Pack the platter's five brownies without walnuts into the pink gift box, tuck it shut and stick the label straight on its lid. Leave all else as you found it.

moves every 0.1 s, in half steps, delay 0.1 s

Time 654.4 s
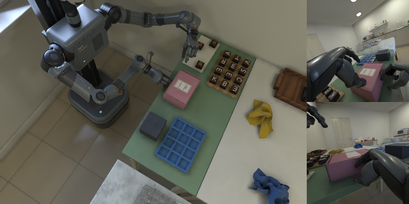C564 R530795425580560498525463410015t517525624i525569625m506544575r487540567e429770380 L553758442476580445481552583038t517491624i527416625m506456575r487459567e496776532

R453484518t500485500i501514500e493502490
R448476509i501508500e491498482
R448470494e484496473
R453464481e478494467
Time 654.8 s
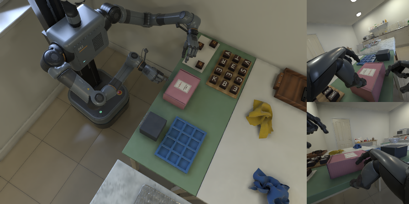C564 R519790428580560498525463410037t517510624i527584625m506544575r487540567e426770376 L553758442476580445481552583038t517491624i527416625m506456575r487459567e496776532

R453462476e475492464
R458464477e478492467
R475478485e486494479
R490492495
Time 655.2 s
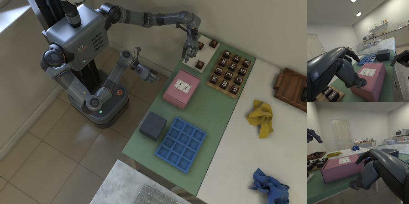C564 R510783423580560498525463410039t517509624i527584625m506544575r487540567e422768369 L553758442476580445481552583038t517491624i527416625m506456575r487459567e496776532

hold
R500500500
hold
hold
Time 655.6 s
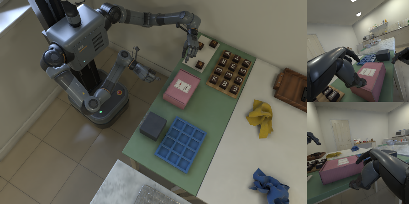C564 R509782423580560498525463410039t517509624i527584625m506544575r487540567e421768369 L553758442476580445481552583038t517491624i527416625m506456575r487459567e496776532

hold
hold
hold
hold
